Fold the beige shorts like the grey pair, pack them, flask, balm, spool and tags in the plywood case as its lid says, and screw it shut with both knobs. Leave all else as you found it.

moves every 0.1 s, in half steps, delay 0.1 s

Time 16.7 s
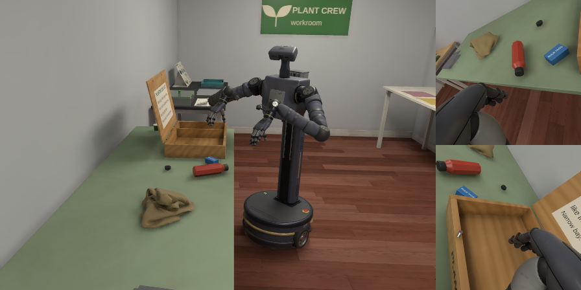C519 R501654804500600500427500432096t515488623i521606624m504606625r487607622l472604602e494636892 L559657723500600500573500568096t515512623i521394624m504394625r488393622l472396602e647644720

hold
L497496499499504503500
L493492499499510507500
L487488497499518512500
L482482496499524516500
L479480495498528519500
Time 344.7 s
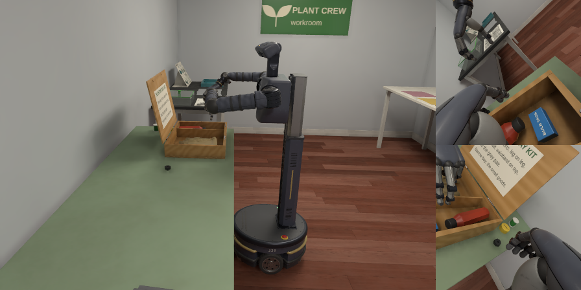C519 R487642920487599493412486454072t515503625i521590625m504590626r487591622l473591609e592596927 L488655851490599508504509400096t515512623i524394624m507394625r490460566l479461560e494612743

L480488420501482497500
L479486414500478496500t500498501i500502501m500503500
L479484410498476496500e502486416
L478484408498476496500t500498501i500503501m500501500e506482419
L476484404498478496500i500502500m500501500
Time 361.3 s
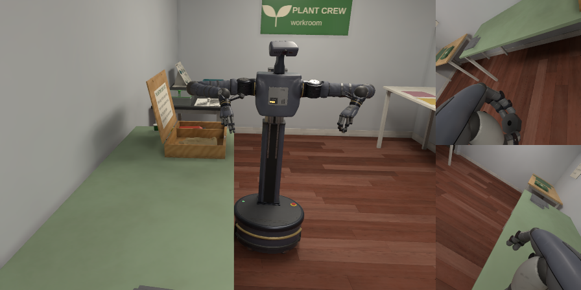C519 R521640726517598486499486401088t515495625i524599625m506599625r490540566l479539560e461599820 L676635722500600500577500563025t514474624i523434625m506434625r490457556l478458551e736597803

B430500500
B428500500
B427500501
B426500501
B425500501
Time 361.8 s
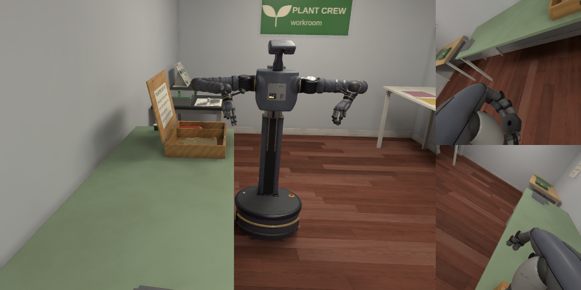C519 R525640765517598486499486401088t515495625i524599625m506599625r490540566l479539560e465599858 L680635761500600500577500563025t514474624i523434625m506434625r490457556l478458551e740597842

B425500500
B426500500
B428500500
B429500501
B431500501
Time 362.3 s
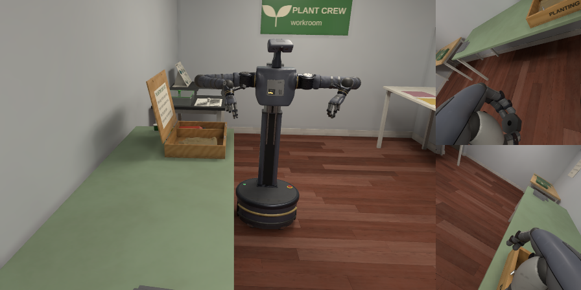C519 R529639804517598486499486401088t515495625i524599625m506599625r490540566l479539560e469599897 L685635800500600500577500564025t514474624i523434625m506434625r490457556l478458551e745597881

B434500500
B437500500
B440500500
B444500501
Lt501480494 B449500500
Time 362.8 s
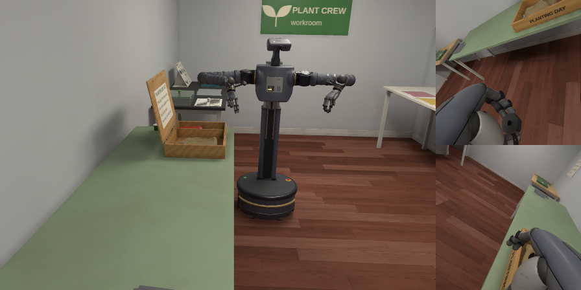C519 R533639838517598486499486401088t515495625i524599625m506599625r490540566l479539560e473599931 L688635834500600500577500564025t514474624i523434625m506434625r490457556l478458551e748597915

B454500500
R499502498 B459500500
B464500501
B469500500
B475500500
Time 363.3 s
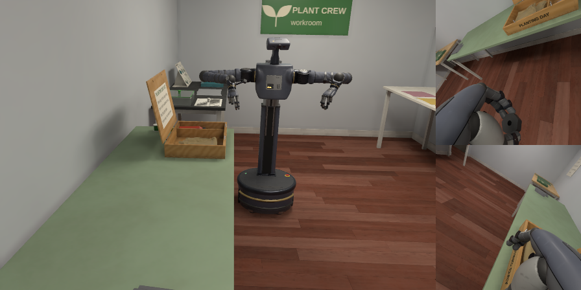C519 R535639859517598486499486401088t515495625i524599625m506599625r490540566l479539560e475599952 L690635855500600500577500564025t515474624i523434625m506434625r490457556l478458551e750597936

B482500500
B488500500
B494500500
hold
hold
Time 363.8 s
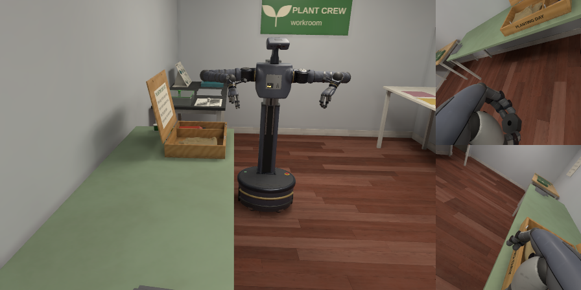C519 R536640865517598486499486401088t515495625i524599625m506599625r490540566l479539560e475599958 L691635861500600500577500564025t515474624i523434625m506434625r490457556l478458551e751597942

B500500498
B500500489
B500500472
R496500502 B500500454
L495500498 B500500442
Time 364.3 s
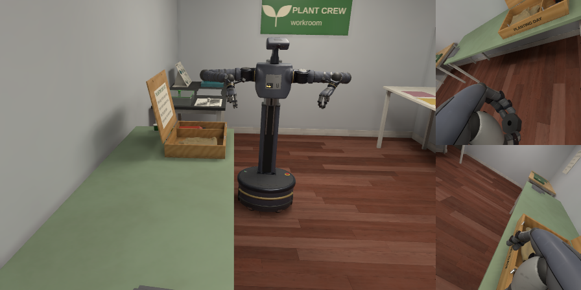C519 R528640871516598485492486401088t515495625i524599625m506599625r490540566l479539560e474599968 L683635855500600500582500558025t515474624i523434625m506434625r490457556l478458551e748597932

B500500436
R499500503 B500500436
B500500443
B500500455
B500500471
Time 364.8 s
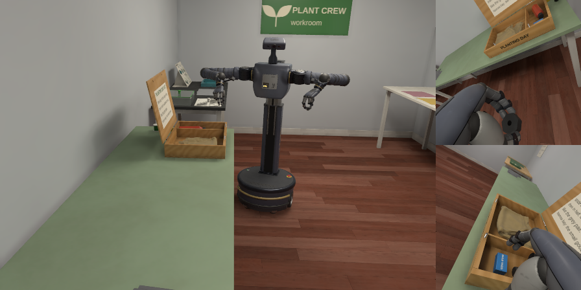C519 R506640893513598482471486405088t515495625i524599625m506599625r490540566l479539560e475599999 L653635844500600500592500539025t515474624i523434625m506434625r490457556l478458551e734597904

R501500497 B501500486
R503500496 L503500501 B509500488
L504500500 B524499475
L497502495 B539498457
R489506492 B550497444
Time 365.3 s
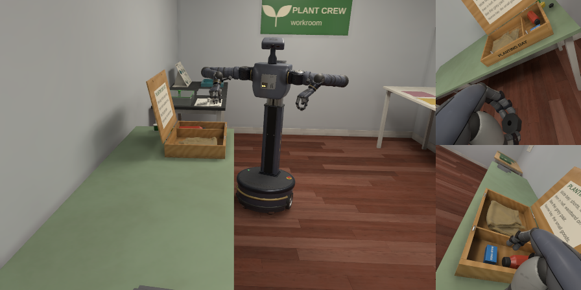C519 R495639896510598481462486409088t515495625i524599625m506599625r490540566l479539560e474599999 L638634834499600499595501530025t515474624i523434625m506434625r490457556l478458551e723597885

B556497439
L495500498 B556497438
B551497443
L503496505 B541498452
B528499469
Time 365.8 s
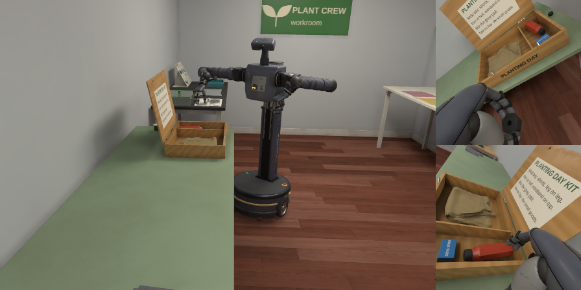C519 R465640899507598479443487419088t515495625i524599625m506599625r490540566l479539560e469599999 L590635807500600500600500509025t515474624i523434625m506434625r490457556l478458551e686597840

B513499486
R508496503 L512496505
hold
hold
hold
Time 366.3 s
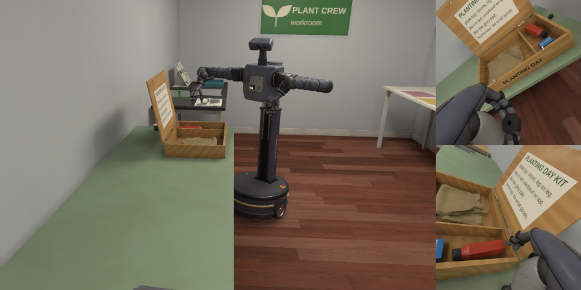C519 R463639900506598479441486420088t515495625i524599625m506599625r490540566l479539560e468599999 L587634806500600500600500506025t515474624i523434625m506434625r490457556l478458551e682597836

hold
hold
hold
hold
hold
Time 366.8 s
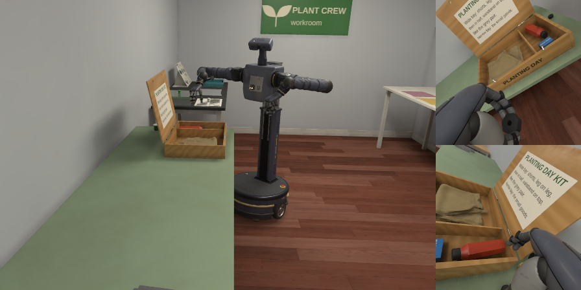C519 R462640900506598479441486420088t515495625i524599625m506599625r490540566l479539560e468599999 L586635805500600500600500506025t515474624i523434625m506434625r490457556l478458551e682597836

R479510506
R459520516502502499500t500499500
R445528523503504496500t500503500i500498500m500497500r500500499l500500499
R437530525t500501500i500499500m500499500l501500500
R430534526501504497500t500503500i500498500m500498500l500500499
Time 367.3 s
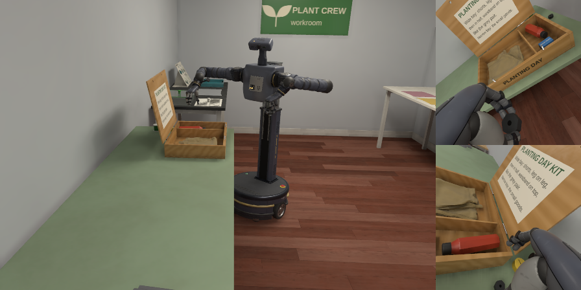C519 R451645904507598480440488421085t515497625i524597625m506597625r490540566l479539559e470599999 L586635805500600500600500506025t515474624i523434625m506434625r490457556l478458551e682597836

R427538524503504496500t500499499i501500500m500501500l501500500
R427540519503504496500i500501500
R428542512501504497500t500499500i500499500m500499500l500500501
R431546501501504497500i500499500m500499500 Lt502479494
R434548489501504497500t500501500i500499500
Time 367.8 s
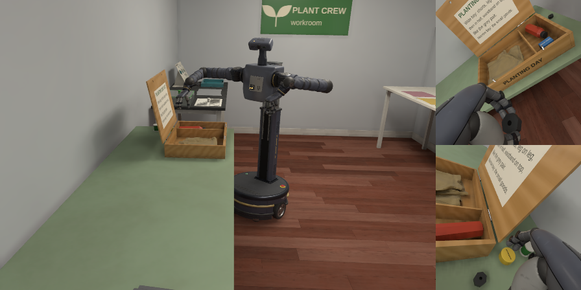C519 R432656908510598481436492423085t515496625i524596625m506597625r490540566l479539560e469601999 L586635805500600500600500506025t515474624i523434625m506434625r490457556l478458551e682597836

R436552479501506497500
R438554471501506497500t500499500
R442554464502504499500t500501500e476518438
R447552462502504499500t500501500e478520435
R456548457
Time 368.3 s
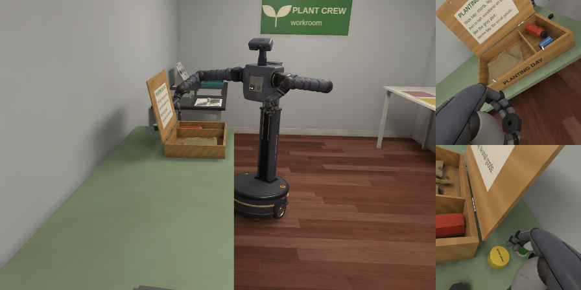C519 R416670900512598482433495426084t515498625i524596625m506597625r490540566l478539560e462607996 L586635805500600500600500506025t515474624i523434625m506434625r490457556l478458551e682597836

R468548454
R475540454
R482532460
R491520478
R498506492
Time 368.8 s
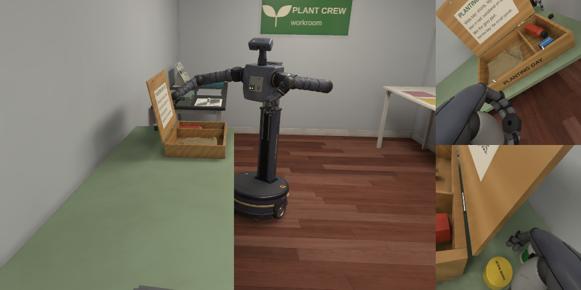C519 R410680890512598482433495426083t515498624i524596625m506597625r490540566l478539560e460613982 L586635805500600500600500506025t515474624i523434625m506434625r490457556l478458551e682597836

hold
hold
R498512501
R497524499
R499528498
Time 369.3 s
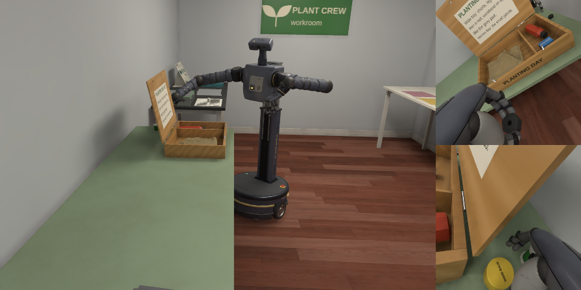C519 R409683890512598482433495426083t515498624i524596625m506597625r490540566l478539560e460615981 L586635805500600500600500506025t515474624i523434625m506434625r490457556l478458551e682597836

R501528497
R501528497
R499526498 Lt500480494
R499516498
hold
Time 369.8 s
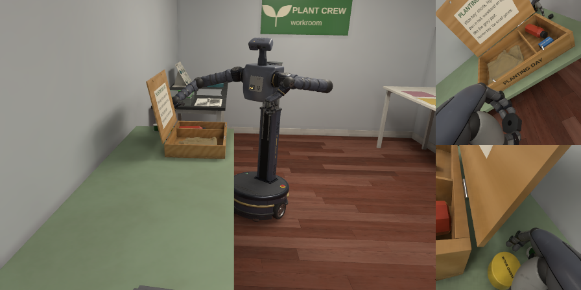C519 R409689889512598482433495426083t515498624i524596625m506597625r490540566l478539560e461618979 L586635805500600500600500506025t515475624i523434625m506434625r490457556l478458551e682597836

R500500500
hold
Rt500504500i500496500m500496500
Rt500511500i500489500m500488500
Rt500505500i500498500m500497500l500500499
Ri500499500m500498500
Rt499500500i500499500m500499500
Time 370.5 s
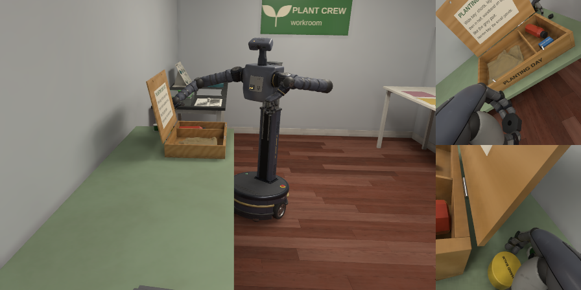C519 R409689889512598482433495426070t515505624i524590626m506590625r490540566l478539560e461618979 L586635805500600500600500506025t515475624i523434625m506434625r490457556l478458551e682597836

Rt500508500i500494500m500494500r500500499
Rt500503500i500498500m500497500r500500501l501500500
Rr500500501
Rt500506500i500496500m500496500r500500499l501500499
Rt500502500i500497500m500497500r500501500l500500501
Rt500510500i500489500m500489500r500500501
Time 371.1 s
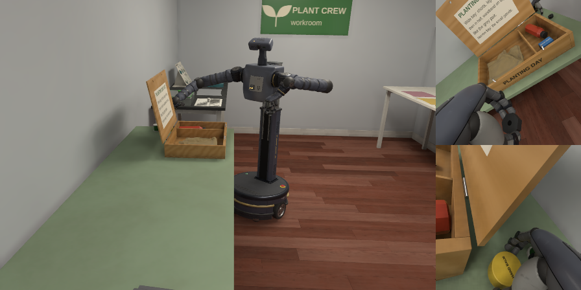C519 R409689889512598482433495426060t515511625i524586626m506585625r490540565l479539559e461618979 L586635805500600500600500506025t515475624i523434625m506434625r490457556l478458551e682597836

Rt500503500i500489500m500495500r500500501l500500501
Rt500503500i500494500m500499500
Ri500500499m500499500
Rt501510499i499498499m500496499r500500498l500500498
Rt501516498i499494499m500492498r500500497l501500497
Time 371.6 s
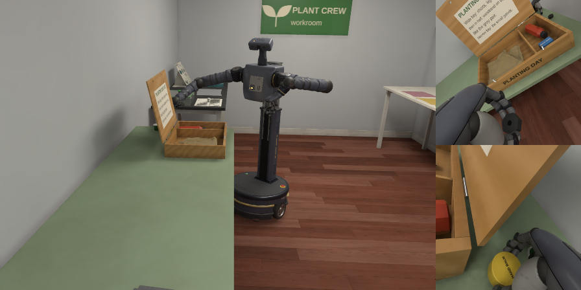C519 R409689889512598482433495426052t515513625i524580625m506581626r490540566l479539560e461618979 L586635805500600500600500506025t515475624i523434625m506434625r490457556l478458551e682597836

Rt501518497i499492499m500490498
Rt501518497i499491499m500490498r500500497l501501497
Ri499491499m500490498r500500497
Rl500500498
Rr500500497l500500498
hold
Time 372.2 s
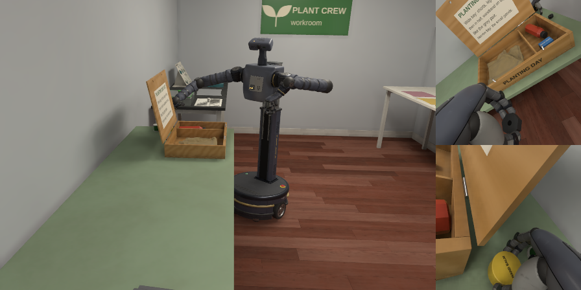C519 R409689889512598482433495426050t516515624i524579625m506580625r490540560l479540554e461618979 L586635805500600500600500506025t515475624i523434625m506434625r490457556l478458551e682597836

Rr500501497l500501498
hold
Rt500518497r500501498l500501498
R501496502
R503476505r499501498l500501498 Lt499479494
R504456512
R508450521
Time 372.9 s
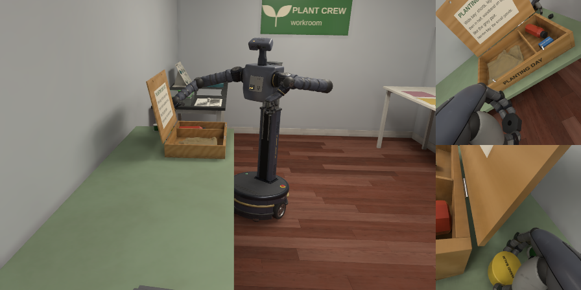C519 R409686890512598482433495426050t515515624i524579625m506580625r490541557l478541551e461616982 L586635805500600500600500506025t515474624i523434625m506434625r490457556l478458551e682597836

R513456529r500502499e500470540
R516462537e503470546
R518466540
R520468539
R518468536
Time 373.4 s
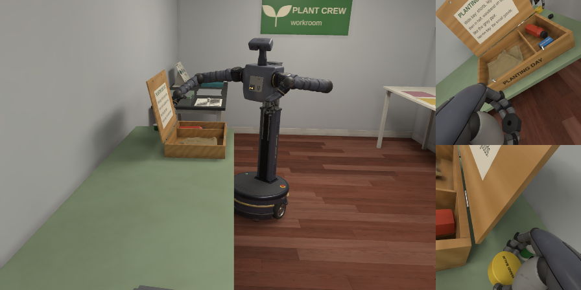C519 R413676898511598482433494426050t515515624i524579625m506580625r490543556l478542551e462609994 L586635805500600500600500506025t514474624i523434625m506433625r490457556l478458551e682597836

R512480523
hold
hold
hold
R500498500
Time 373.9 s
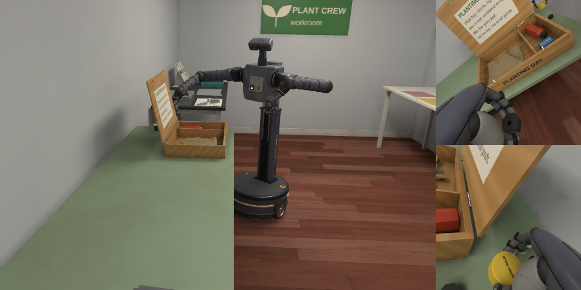C519 R415672902512598482433495426050t515515624i524579625m506580625r490543556l478542551e463608997 L586635805500600500600500506025t514474624i523434625m506433625r490457556l478458551e682597836

hold
hold
R500498500 Lt501480494
hold
R500498500
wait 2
R523486506500498500500
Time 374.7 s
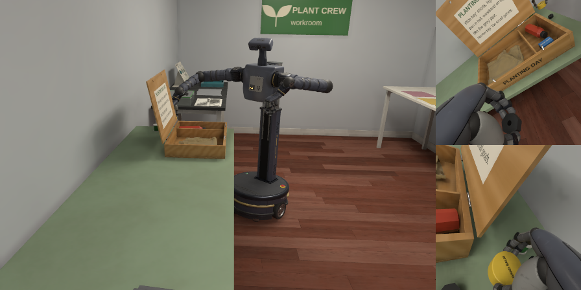C519 R415672902512598482433495426050t515515624i524579625m506580625r490543556l478542551e463607998 L586635805500600500600500506025t514474624i523434625m506433625r490457556l478458551e682597836

R547472512500496500500
R562462516500494500500
R573458515500492500500
R581460509500488500500
R586464501501486497500
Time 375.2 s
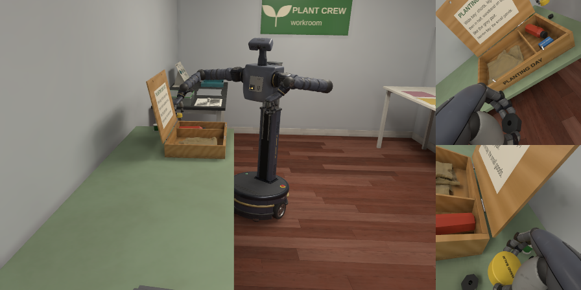C519 R430664905512598483437494423050t515515624i524579625m506580625r490543556l478542551e467603999 L586635805500600500600500506025t514474624i523434625m506433625r490457556l478458551e682597836

R587470485501484497500
R588478471500482500500
R590486461500480500500
R590488457499478498500
R590490452499478498500e483502462 Lt502479494
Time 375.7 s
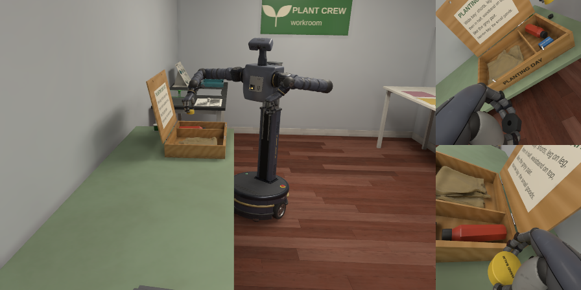C519 R454658899515598485450494413050t515515624i524579625m506580625r490543556l478542551e466603999 L586635805500600500600500506025t514474624i523434625m506433625r490457556l478458551e682597836

R590490452500480500500
R587490451500480500500
R587494450502480499500
R584498444500480500500
R578502438499480498500
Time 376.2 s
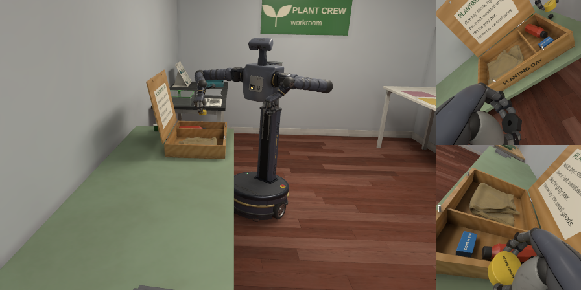C519 R477655886518598489468495406050t515515624i524579625m506580625r490543556l478542551e461606991 L586635805500600500600500506025t515474624i523434625m506434625r490457556l478458551e682597836

R574508434499478498500e485512413
R570512431500480500500
R565516429500480500500
R561524434500482500500
R550534443498486501500
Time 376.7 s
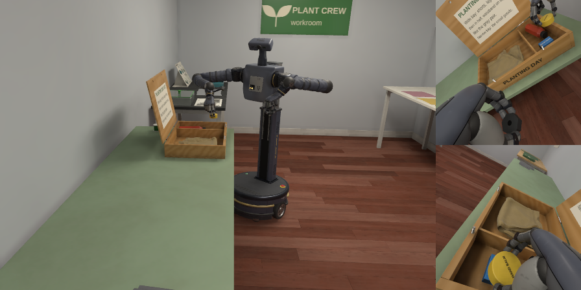C519 R496659867520598493486495401050t515515624i524579625m506580625r490543556l478542551e459611967 L586635805500600500600500506025t515474624i523434625m506434625r490457556l478458551e682597836

R539542453498490501500
R528548466
R517546476499498498500
R508530489
R503510496
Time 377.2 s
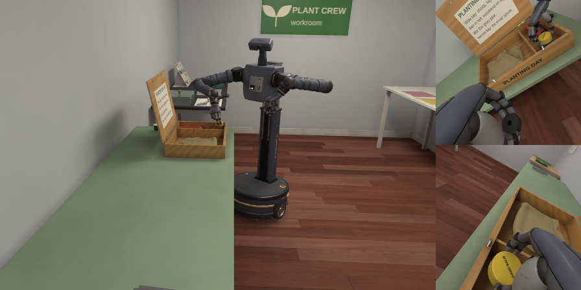C519 R504670857521598494493495400050t515515624i524579625m506580625r490543556l478542551e461618957 L586635805500600500600500506025t515474624i523434625m506434625r490457556l478458551e682597836

hold
hold
R500506500
R500516500e501500497
R503528501
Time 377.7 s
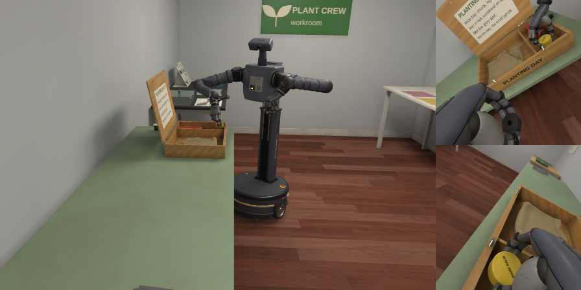C519 R505672857521598493493495400050t515515624i524579625m506580625r490543556l478542551e461618957 L586635805500600500600500506025t515474624i523434625m506434625r490457556l478458551e682597836

R503532501
R503538501
R503538501
R502538499
R500536500
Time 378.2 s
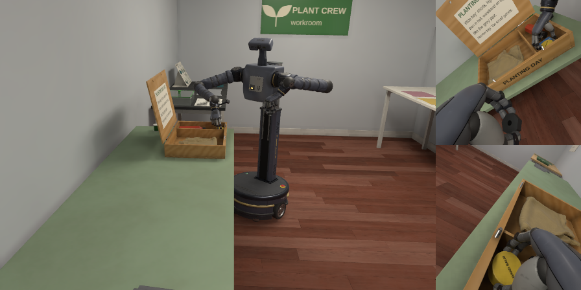C519 R505681857521598493492495400050t515515624i524579625m506580625r490543556l478542551e463623956 L586635805500600500600500506025t515474624i523434625m506434625r490457556l478458551e682597836

R500528500
R501522502
R500512500501500502500
R500504500
hold
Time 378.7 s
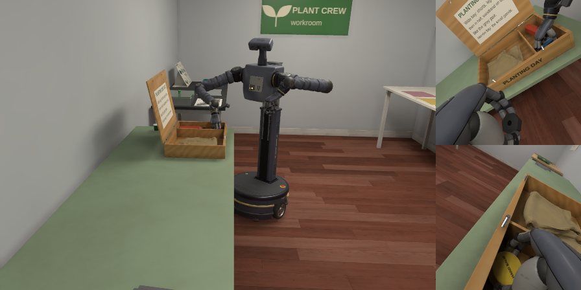C519 R505687857520598493492495400050t515514624i524579625m506580625r490543556l478542551e464626956 L586635805500600500600500506025t515474624i523434625m506434625r490457556l478458551e682597836

hold
hold
hold
R499500498
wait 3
R500502500t500509499i500496500m500495499
Rt500501500i500500501m500500501
Rt500499500i500502500m500502500
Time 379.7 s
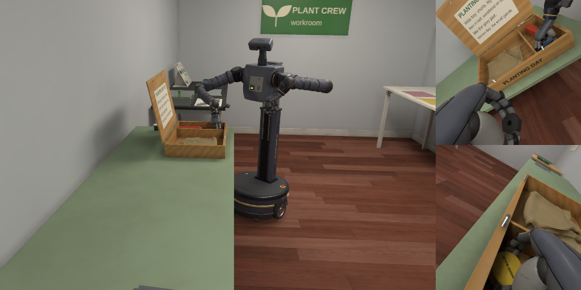C519 R505687857520598493492494400051t515513624i524579625m506580625r490543556l478542551e464626956 L586635805500600500600500506025t515474624i523434625m506434625r490457556l478458551e682597836

Rt500498500i500503500m500503500
Rt500497500i500504499m500504499
Rt500494500i500505500m500507500r500499502l500499501
Ri500504500m500507500r500496503l501498505
Rt500497500m500508500r500499505l500499504
R498498496m500507499r500499504l501498504
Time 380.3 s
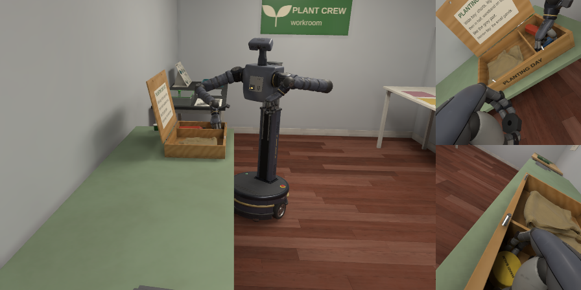C519 R505688857520598493492495400063t515507624i524585625m506584626r490541558l478540553e464626956 L586635805500600500600500506025t515474624i523434625m506434625r490457556l478458551e682597836

Ri500501500m500507499r500500506l500499505
Rr500499505
Rm500507499r500500504
Rm500507499r500500502
Lt500479494
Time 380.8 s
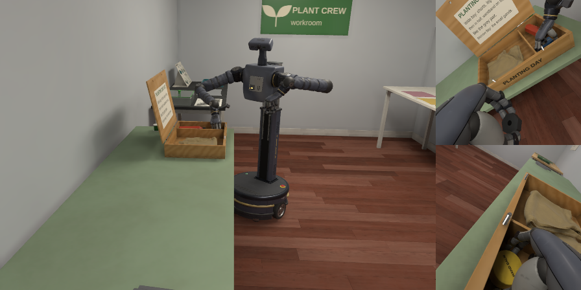C519 R505688857520598493492495400065t515507624i524586625m506586625r490540565l478539559e464626957 L586635805500600500600500506025t515474624i523434625m506434625r490457556l478458551e682597836

Rm500507499
hold
hold
R499468494
R497440495
R496426497e487458500
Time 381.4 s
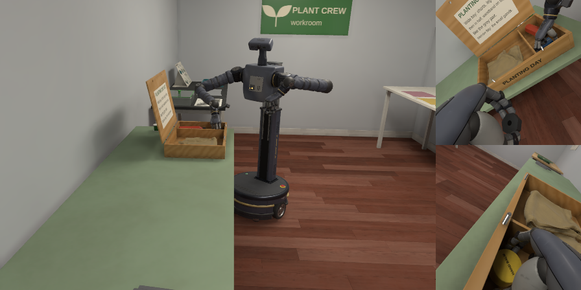C519 R505684857520598493492495400066t515507624i524586625m506590625r490540566l478539559e463624957 L586635805500600500600500506025t515474624i523434625m506433625r490457556l478458551e682597836

R497430504500500500500m500502500e487458505
R492434511500502500500m500498501
R486438516498504501500t500499500i500501500m500496501
R483438520497504499500m500495501
R485442519499504498500m500497500
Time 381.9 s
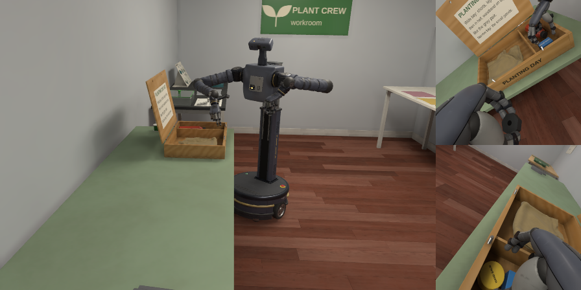C519 R503666859520598492490493401067t515506624i524587625m506590625r490540566l478539559e460615961 L586635805500600500600500506025t515474624i523434625m506433625r490457556l478458551e682597836

R490462512
R497486504500500500500
hold
hold
R481498516500504500500
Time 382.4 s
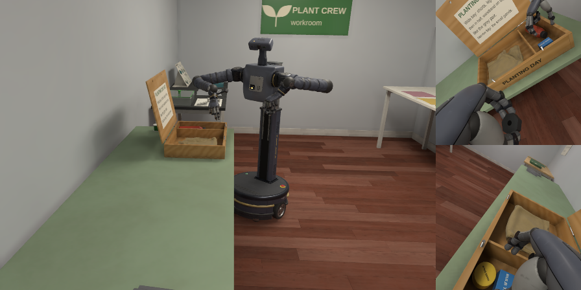C519 R501659861520598491489493401066t515506624i524587625m506588625r490540566l478539559e459612963 L586635805500600500600500506025t515474624i523434625m506433625r490457556l478458551e682597836

R462494535500508500500t500499500i500501500m500501500
R447490549497514499500
R441488557497518499500t500498500i500502500e498482577
R434486560497518499500m500501500e503476581
R430486562498518501500m500501500
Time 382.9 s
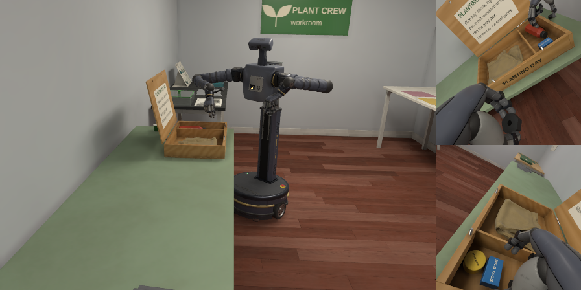C519 R489657872519597487478492403069t515505624i524589625m506589625r490540566l478539559e459608981 L586635805500600500600500506025t515474624i523434625m506433625r490457556l478458551e682597836

R430486565498520501500
R430486566499520498500t500499500i500501500m500501500
R427486564499518498500m500501500
R425490560498518501500t500498500i500502500m500502500
R422494555498518501500t500499500m500501500
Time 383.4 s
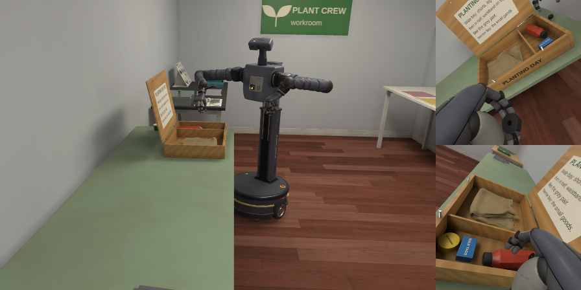C519 R470654889517597482461490408071t515504624i524590625m506590625r490540566l478539559e464604999 L586635805500600500600500506025t515474624i523434625m506433625r490457556l478458551e682596836

R421498551497516499500
R418504546497516499500
R414508543497516499500t500499500m500501500
R412510540496514500500
R412510538496514500500
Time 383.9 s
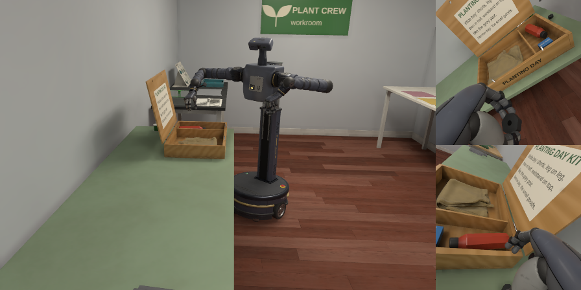C519 R448654902514596477448488416073t515503624i524591625m506591625r490540566l478539559e470601999 L586635805500600500600500506025t515474624i523434625m506433625r490457556l478458551e682596836

R412510535496514502500
R413512533496514502500
R413514524496514502500
R412516513497514499500
R414518494498512501500e479508463
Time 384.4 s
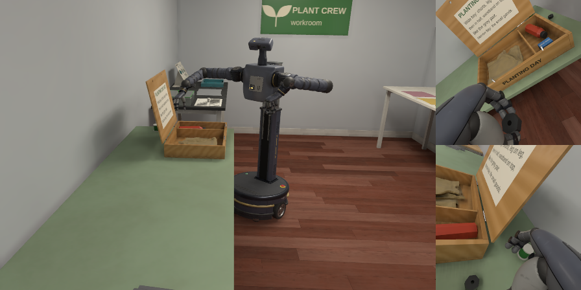C519 R424657910510595472438484424074t515502624i524591625m506592625r490540566l478539559e469602999 L586635805500600500600500506025t515474624i523434625m506433625r490457556l478458551e682596836

R416522480499510503500t500499500i500501500
R417522468499510503500
R418526461498510501500
R421528455498510501500
R426530452501508502500
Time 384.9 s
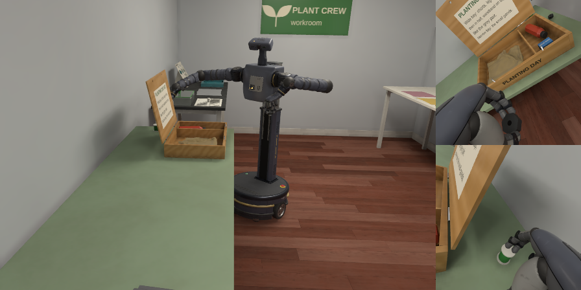C519 R401663903508595470431483430075t515501624i524592625m506592625r490540566l478539559e462608994 L586635805500600500600500506025t515474624i523434625m506433625r490457556l478458551e682597836

R435532447
R448534446501502502500
R460534448
R470528454
R486518471
